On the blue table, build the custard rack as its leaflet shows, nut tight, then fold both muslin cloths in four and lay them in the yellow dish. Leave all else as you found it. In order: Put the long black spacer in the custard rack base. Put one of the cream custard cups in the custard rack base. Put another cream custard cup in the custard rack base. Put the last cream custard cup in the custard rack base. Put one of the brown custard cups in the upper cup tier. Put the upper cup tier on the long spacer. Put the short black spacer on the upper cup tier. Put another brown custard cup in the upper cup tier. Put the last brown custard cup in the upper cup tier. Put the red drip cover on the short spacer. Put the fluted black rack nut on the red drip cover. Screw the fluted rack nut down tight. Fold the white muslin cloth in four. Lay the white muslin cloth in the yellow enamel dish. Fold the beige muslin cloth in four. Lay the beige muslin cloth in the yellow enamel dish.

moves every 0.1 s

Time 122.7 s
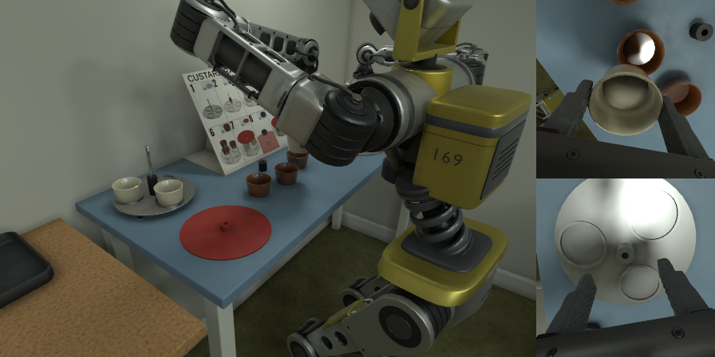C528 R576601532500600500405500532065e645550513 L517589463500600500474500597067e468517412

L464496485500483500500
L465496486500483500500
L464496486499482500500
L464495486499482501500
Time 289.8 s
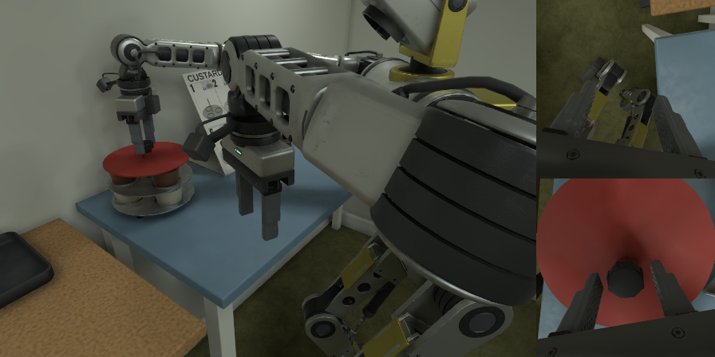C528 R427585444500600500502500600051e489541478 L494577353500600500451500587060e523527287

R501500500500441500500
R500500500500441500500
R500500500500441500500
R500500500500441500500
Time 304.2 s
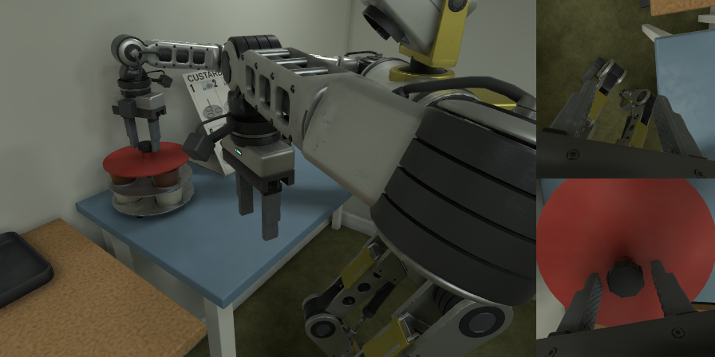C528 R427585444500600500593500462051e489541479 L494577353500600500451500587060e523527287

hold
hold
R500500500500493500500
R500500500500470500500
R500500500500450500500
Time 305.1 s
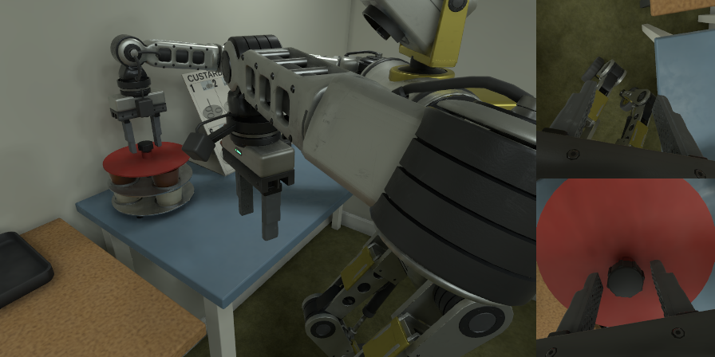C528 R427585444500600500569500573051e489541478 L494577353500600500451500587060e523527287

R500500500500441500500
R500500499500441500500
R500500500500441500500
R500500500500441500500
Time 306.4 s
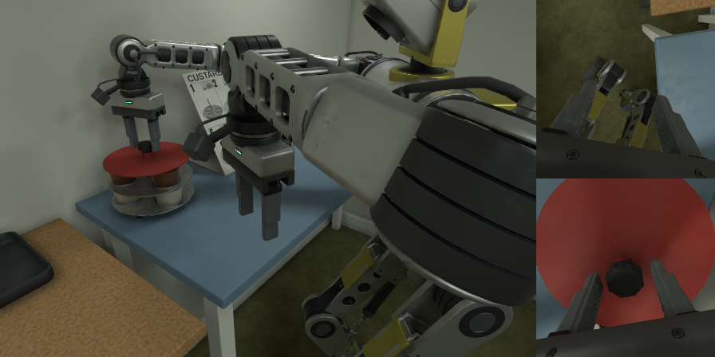C528 R426585444500600501407500537051e489541478 L494577353500600500451500587060e523527287

hold
R500500500500500500497
hold
R500500500500500500497
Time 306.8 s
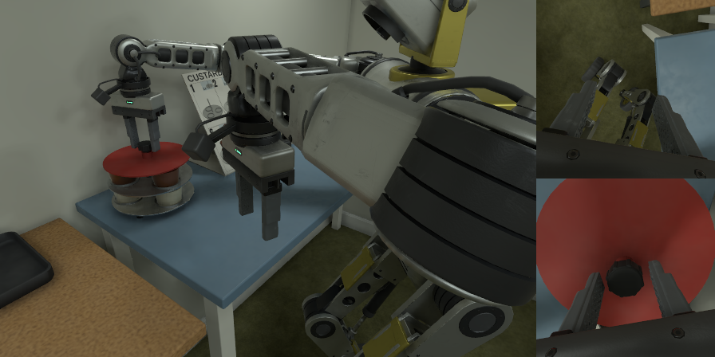C528 R427585444500600501407500537046e489541478 L494577353500600500451500587060e523527287

R500500500500500500497
R500500500500500500497
R500500500500500500497
R500500500500500500497
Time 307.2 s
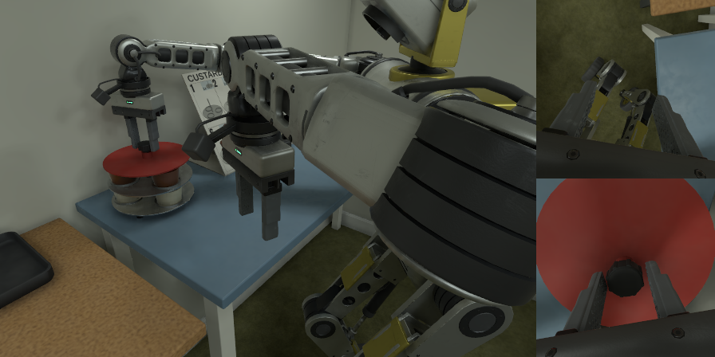C528 R427585444500600501407500537040e489541478 L494577353500600500451500587060e523527287

R500500500500500500497
R500500500500500500497
R500500500500500500497
R500500500500500500497
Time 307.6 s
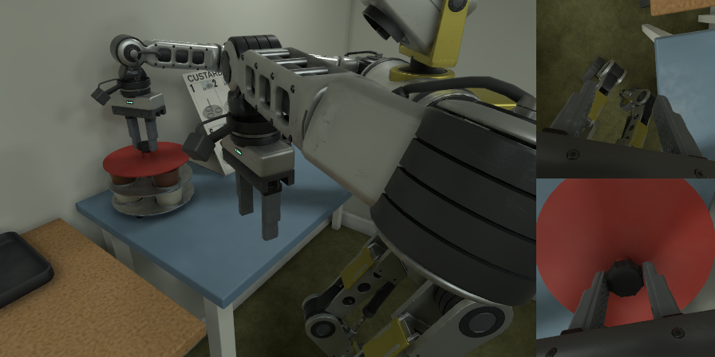C528 R427585444500600501407500537034e489541478 L494577353500600500451500587060e523527287

R500500500500500500497
R500500500500500500497
hold
R500500500500500500497
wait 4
R500500500500505500500
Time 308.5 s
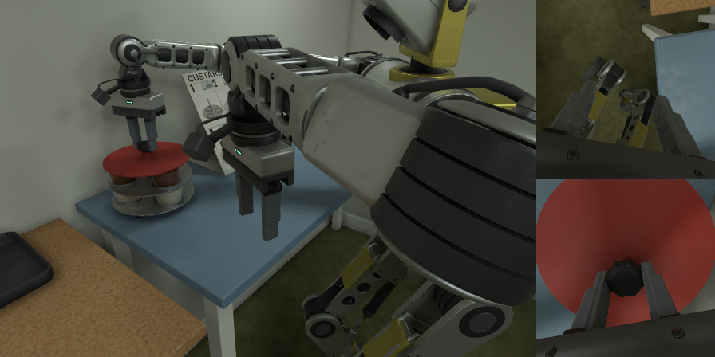C528 R427585444500600501408500538033e489541478 L494577353500600500451500587060e523527287

R500500500500520500500
R500500500500534500500
R500500500500539500500
R500500500500539500500
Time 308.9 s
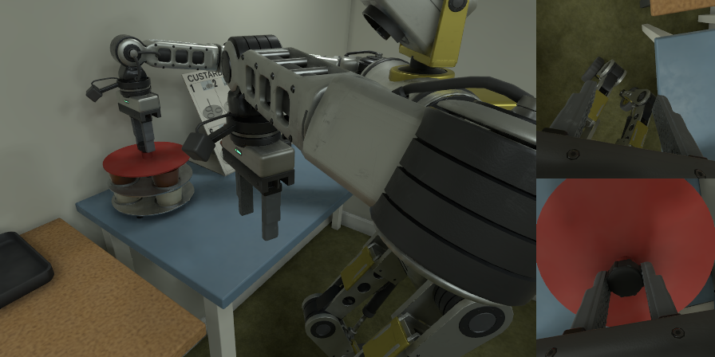C528 R427585444501600501437500578033e489541478 L494577353500600500451500587060e523527287

R500500500500539500500
R500500500500539500500
R500500500500539500500
R500500500500539501500
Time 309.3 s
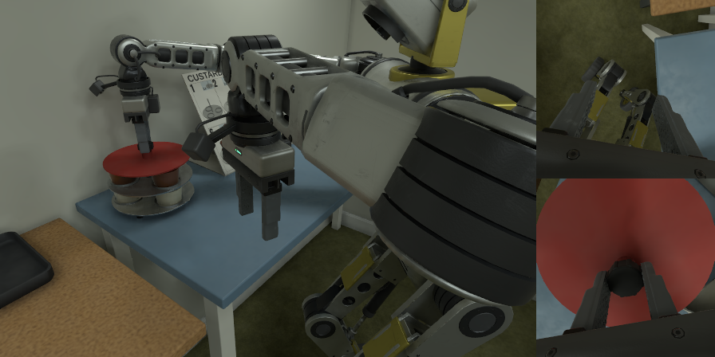C528 R427585444501600500491500600033e489541478 L494577353500600500451500587060e523527287

R500500500500539501500
R500500500500539500500
R500500500500540500500
R500500500500540500500
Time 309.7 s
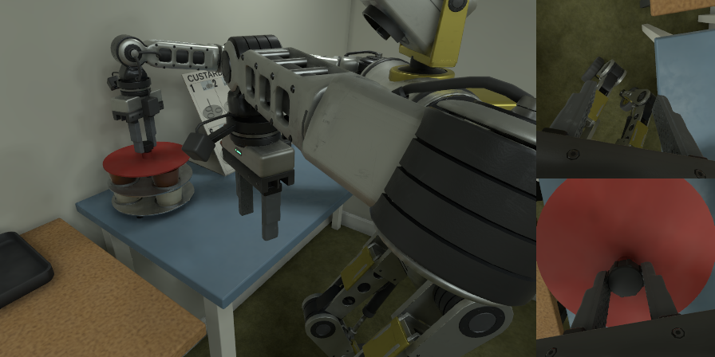C528 R427585444500600500549500587033e489542478 L494577353500600500451500587060e523527287

R500500500500539500500
R500500500500539500500
R500500500500539500500
R500500500500539500500
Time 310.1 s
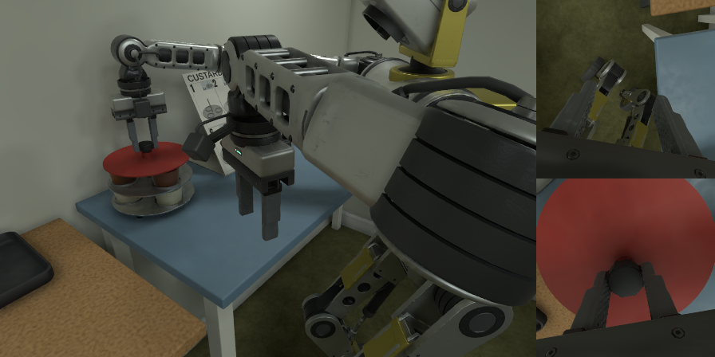C528 R427585444500600500590500544033e489542478 L494577353500600500451500587060e523527287

R500500500500539500500
R500500500500539500500
R500500500500539500500
R500500500500539500500
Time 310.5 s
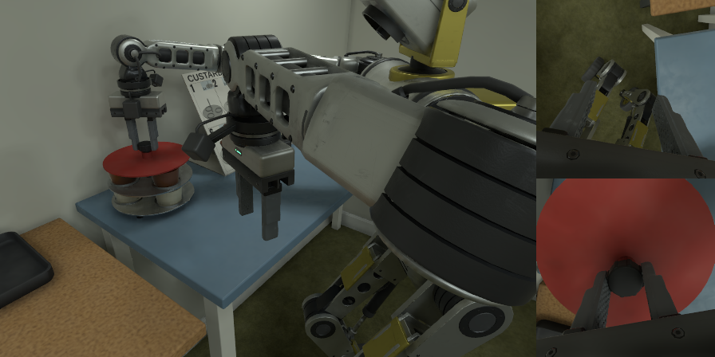C528 R427585444500600500599500487033e489542478 L494577353500600500451500587060e523527287

R500500500500535500500
R500500500500520500500
hold
hold
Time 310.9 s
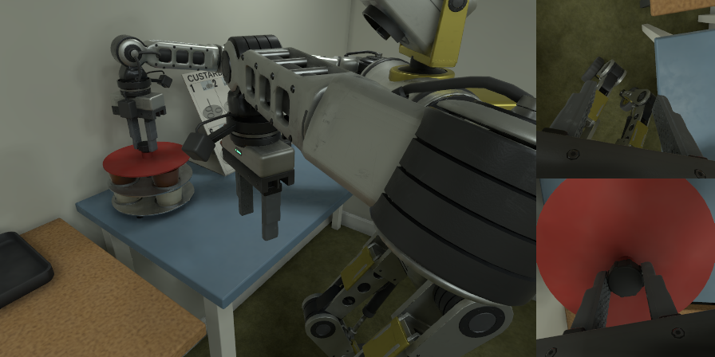C528 R427585444500600500593500462033e489542478 L494577353500600500451500587060e523527287

R500500500500500500518
hold
hold
hold
hold
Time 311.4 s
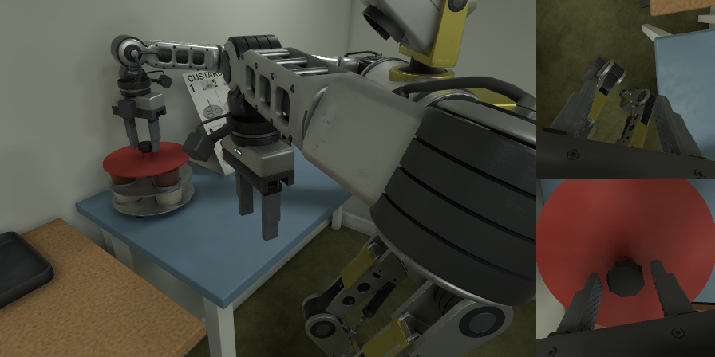C528 R427585444500600500593500462051e489542478 L494577353500600500451500587060e523527287

R500500500500493500500
R500500500500470500500
R500500500500450500500
R500500500500442500500
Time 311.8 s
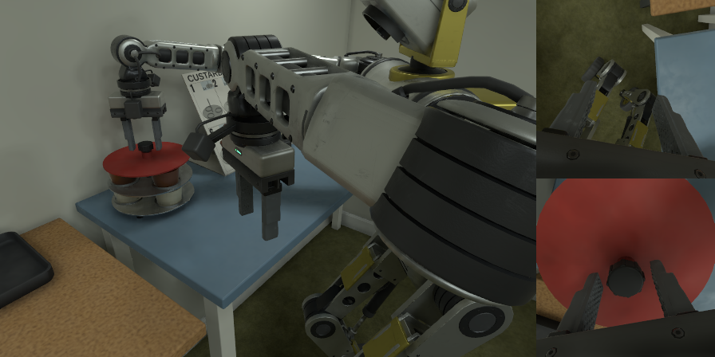C528 R427585444500600500599500514051e489542478 L494577353500600500451500587060e523527287

R500500500500441500500
R500500500500441500500
R500500500500441500500
R500500500500441500500
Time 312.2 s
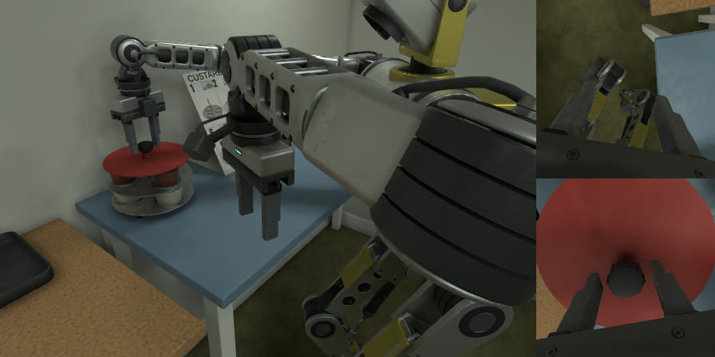C528 R427585444500600500560500580051e489542478 L494577353500600500451500587060e523527287

R500500501500441500500
R500500501500441500500
R500500500500441500500
R500500499500441500500
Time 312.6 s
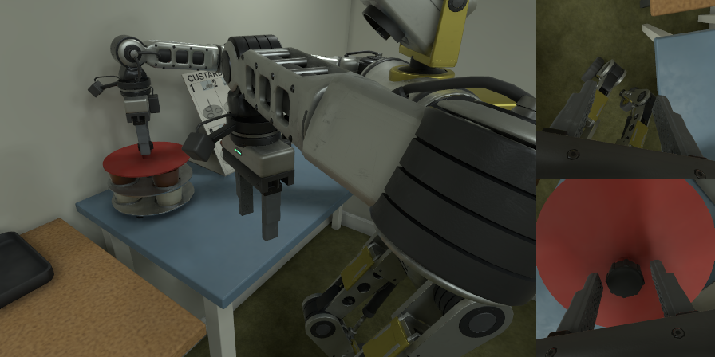C528 R427586444500600500464500593051e489542478 L494577353500600500451500587060e523527287

R500500500500441500500
R500500500500441500500
R499500500500449500500
R499500500500471500500
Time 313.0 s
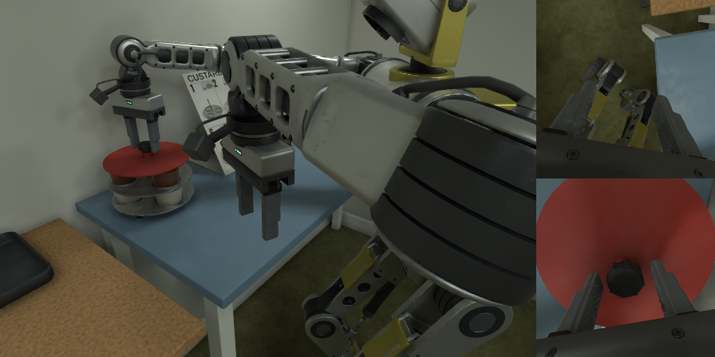C528 R426585444500600501409500541051e489542478 L494577353500600500451500587060e523527287

R500500500
R501500500500499500500
hold
hold
R500500500500500500497
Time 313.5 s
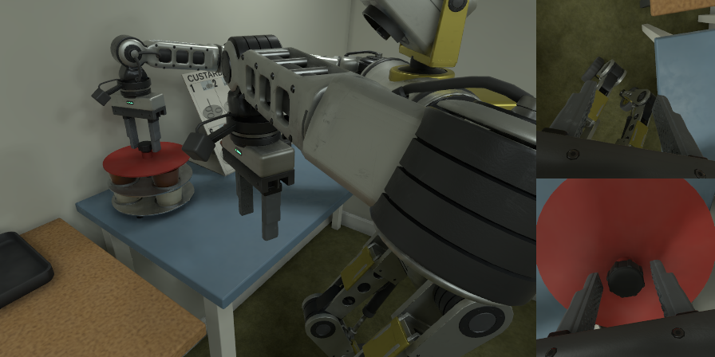C528 R427585444500600501407500538051e489542478 L494577353500600500451500587060e523527287

hold
R500500500500500500497
hold
R500500500500500500497
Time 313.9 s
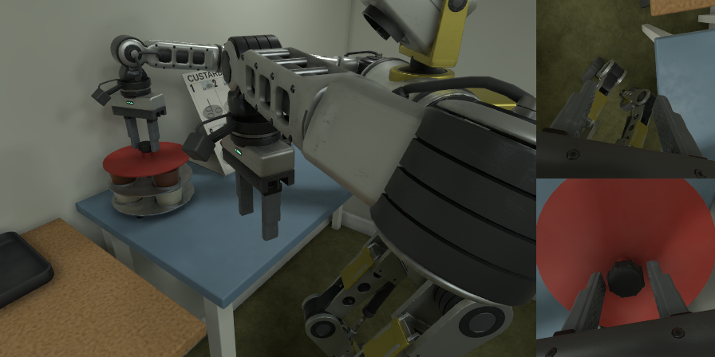C528 R427585444500600501407500537045e489542478 L494577353500600500451500587060e523527287

hold
R500500500500500500497
hold
R500500500500500500497
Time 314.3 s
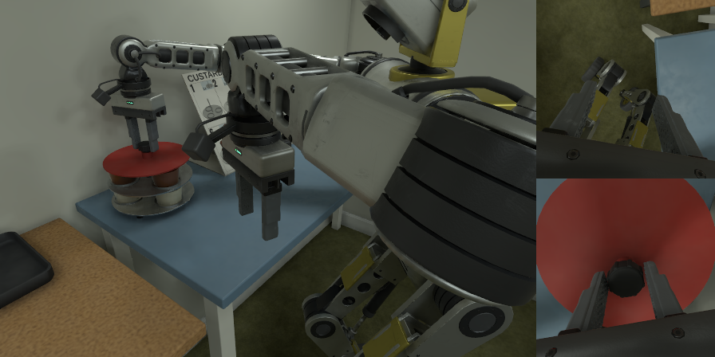C528 R427585444500600501407500537039e489542478 L494577353500600500451500587060e523527287

hold
R500500500500500500497
hold
R500500500500500500497
hold
R500500500500500500497
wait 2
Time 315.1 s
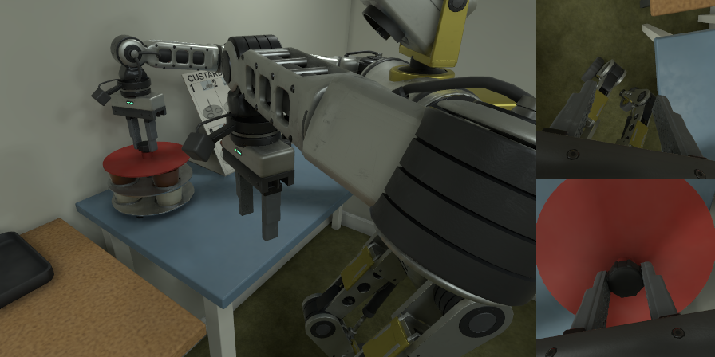C528 R427585444500600501407500537033e489542478 L494577353500600500451500587060e523527287

hold
hold
R500500500500505500500
R500500500500520500500
R500500500500534500500
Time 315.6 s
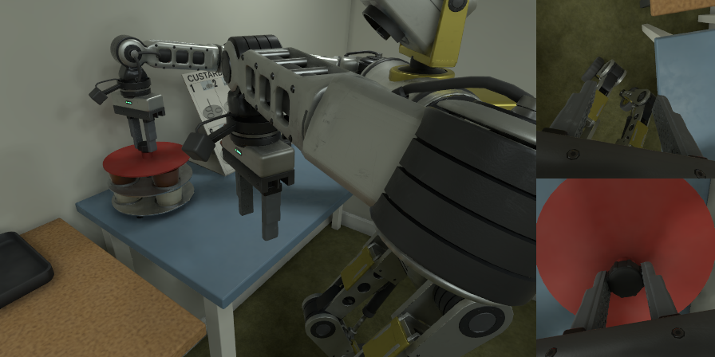C528 R427585444500600501417500556033e489542478 L494577353500600500451500587060e523527287

R500500500500539500500
R500500500500539500500
R500500500500539500500
R500500500500539500500
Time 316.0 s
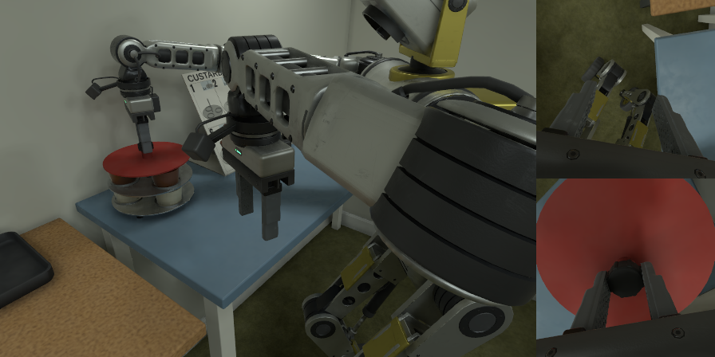C528 R427586444500600501463500593033e489542478 L494577353500600500451500587060e523527287

R500500500500539500500
R500500500500539500500
R500500500500539500500
R500500500500539500500
